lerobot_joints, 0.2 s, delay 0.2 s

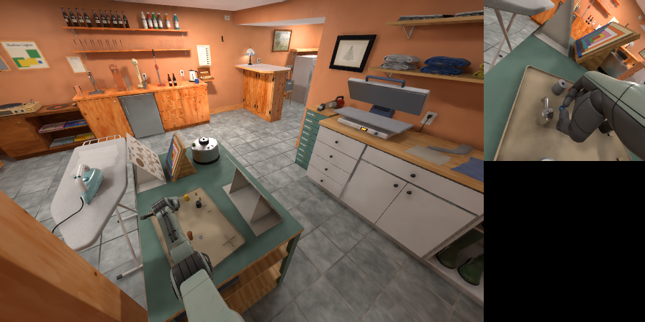R joints -93 44 45 -17 -53 27, 65 785 21, 1 5 -100, 31 95 5, 0, tips 22 43 129, 25 70 131, 8 54 79, -13 51 70. Torso joints 634. Base. Head 57 36. Camera 78 74 830, 44 68 -59, 84 -54 0
{"j1.pos": -93.4, "j2.pos": 44.3, "j3.pos": 45.1, "j4.pos": -17.1, "j5.pos": -52.6, "j6.pos": 27.3, "grip.pos": 0, "thumb_x.pos": 22.3, "thumb_y.pos": 42.6, "thumb_z.pos": 128.9, "index_x.pos": 24.6, "index_y.pos": 69.8, "index_z.pos": 130.8, "middle_x.pos": 7.8, "middle_y.pos": 53.7, "middle_z.pos": 78.7, "ring_x.pos": -13.5, "ring_y.pos": 50.7, "ring_z.pos": 70.1, "t1.pos": 634.1, "forward.pos": 0.0, "left.pos": 0.0, "turn_left.pos": 0.0, "pan.pos": 57.0, "tilt.pos": 36.0}

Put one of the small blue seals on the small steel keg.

{"j1.pos": -93.4, "j2.pos": 44.3, "j3.pos": 45.7, "j4.pos": -16.9, "j5.pos": -53.2, "j6.pos": 27.0, "grip.pos": 0, "thumb_x.pos": 22.6, "thumb_y.pos": 45.9, "thumb_z.pos": 127.4, "index_x.pos": 25.3, "index_y.pos": 66.3, "index_z.pos": 129.2, "middle_x.pos": 7.8, "middle_y.pos": 53.2, "middle_z.pos": 79.3, "ring_x.pos": -13.5, "ring_y.pos": 50.8, "ring_z.pos": 69.9, "t1.pos": 634.1, "forward.pos": 0.1, "left.pos": 0.0, "turn_left.pos": 0.0, "pan.pos": 56.9, "tilt.pos": 36.0}
